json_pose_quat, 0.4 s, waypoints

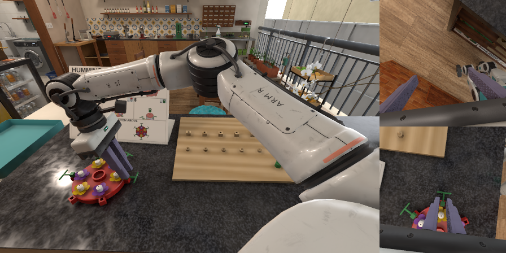R 509 -122 55, -17 -18 -97, -73 68 0, 17. L 353 408 278, 0 0 -100, 0 -100 0, 128. Base. Head -40 34. Camera 138 -57 436, 63 -53 -56, -65 -76 0
{"right": {"position": [0.509, -0.122, 0.055], "rotation": [0.114, 0.396, -0.910, 0.050], "gripper": 0.017}, "left": {"position": [0.353, 0.408, 0.278], "rotation": [0.000, 1.000, 0.001, 0.001], "gripper": 0.128}, "base": [0.000, 0.000, 0.000], "head": [-0.702, 0.598]}

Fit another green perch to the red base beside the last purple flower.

{"right": {"position": [0.495, -0.182, 0.079], "rotation": [0.108, 0.480, -0.868, 0.062], "gripper": 0.028}, "left": {"position": [0.353, 0.409, 0.278]}, "head": [-0.700, 0.599]}
